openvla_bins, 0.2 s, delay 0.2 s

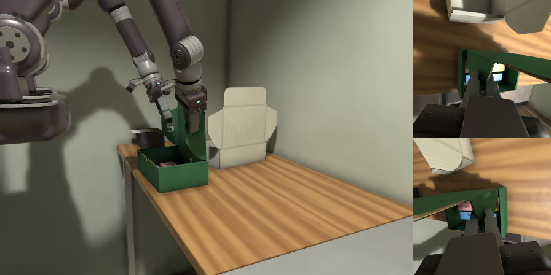R -42 -35 844, 3 77 63, 49 54 -68, 14. L -141 -74 1030, 38 92 -7, 34 -20 -92, 15. Base. Camera 323, 1 -98 -20

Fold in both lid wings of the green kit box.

135 120 119 121 100 107 139 126 116 135 144 160 130 138 128 128 128
